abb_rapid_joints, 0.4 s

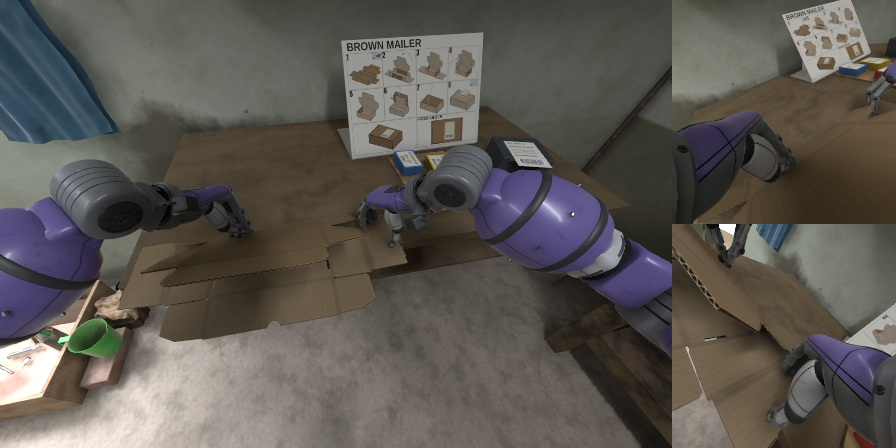R joints 66 52 -41 117 51 -69 19, 506 -173 837, 0 0 -100, 87 49 0, 58, tips 15 11 125, 22 85 125, 4 84 125, -12 84 122. L joints 75 47 -46 116 52 -68 47, 525 99 880, -5 -32 -95, -97 22 -3, 0, tips 15 -50 119, 24 -50 126, 5 -41 119, -12 -46 122. Torso joints 367. Base. Camera 179 -15 1245, 66 -13 -74, -19 -98 0
T_ROB_R: MoveAbsJ [66.0,52.1,-40.5,117.1,51.3,-69.1,19.1], vmax, fine, tool0;
T_ROB_R: g_MoveTo 58.5;
T_ROB_R: Set_thumb [14.7,10.7,124.6];
T_ROB_R: Set_index [21.6,84.6,125.2];
T_ROB_R: Set_middle [3.9,83.7,125.0];
T_ROB_R: Set_ring [-12.4,84.4,121.9];
T_ROB_L: MoveAbsJ [74.7,46.6,-45.9,115.8,52.3,-67.7,47.0], vmax, fine, tool0;
T_ROB_L: g_MoveTo 0.0;
T_ROB_L: Set_thumb [15.0,-50.3,119.3];
T_ROB_L: Set_index [24.2,-49.9,125.6];
T_ROB_L: Set_middle [4.7,-40.8,119.0];
T_ROB_L: Set_ring [-12.3,-46.5,121.6];
Set_torso [367.1];
Set_base [0.0,0.0,0.0];

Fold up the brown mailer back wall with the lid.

T_ROB_R: MoveAbsJ [64.4,52.0,-41.0,116.4,50.0,-67.1,18.9], vmax, fine, tool0;
T_ROB_R: g_MoveTo 57.3;
T_ROB_R: Set_thumb [15.9,12.6,124.5];
T_ROB_R: Set_index [21.6,83.0,125.9];
T_ROB_R: Set_middle [3.9,86.6,127.0];
T_ROB_R: Set_ring [-12.5,84.3,121.9];
T_ROB_L: MoveAbsJ [73.0,46.5,-46.8,114.8,51.8,-66.6,46.7], vmax, fine, tool0;
T_ROB_L: Set_thumb [12.1,-41.6,121.5];
T_ROB_L: Set_index [24.6,-50.6,125.4];
T_ROB_L: Set_middle [2.8,-48.4,125.6];
T_ROB_L: Set_ring [-12.4,-46.1,120.9];
Set_torso [365.9];
Set_base [-0.1,0.0,0.0];
